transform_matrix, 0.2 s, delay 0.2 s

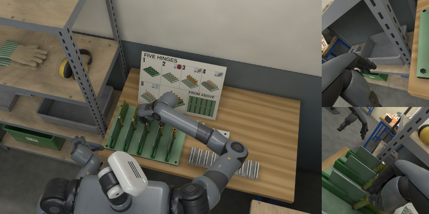R 532 12 130, 0 0 -100, 16 99 0, 0, tips 17 40 122, 24 55 124, 6 54 124, -13 42 59. L 385 295 56, 0 0 -100, -82 -57 0, 96, tips 17 13 122, 29 -106 123, 6 -107 125, -18 -107 121. Base. Camera -193 -179 1537, 50 8 -86, 11 -99 -3
right matrix: -0.988 0.156 -0.002 0.532 0.156 0.988 0.002 0.012 0.002 0.002 -1.000 0.130; gripper: 0.000; thumb: 0.017 0.040 0.122; index: 0.024 0.055 0.124; middle: 0.006 0.054 0.124; ring: -0.013 0.042 0.059
left matrix: 0.569 -0.822 -0.003 0.385 -0.822 -0.569 0.003 0.295 -0.004 0.001 -1.000 0.056; gripper: 0.096; thumb: 0.017 0.013 0.122; index: 0.029 -0.106 0.123; middle: 0.006 -0.107 0.125; ring: -0.018 -0.107 0.121
base: 0.000 0.000 0.000

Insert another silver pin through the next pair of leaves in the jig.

right matrix: -0.988 0.156 -0.001 0.535 0.156 0.988 0.003 -0.014 0.002 0.003 -1.000 0.156; gripper: 0.020; thumb: 0.017 0.029 0.124; index: 0.025 0.066 0.125; middle: 0.006 0.065 0.125; ring: -0.013 0.040 0.067
left matrix: 0.569 -0.822 -0.003 0.385 -0.822 -0.569 0.003 0.294 -0.004 0.001 -1.000 0.056
base: 0.000 0.000 -0.001
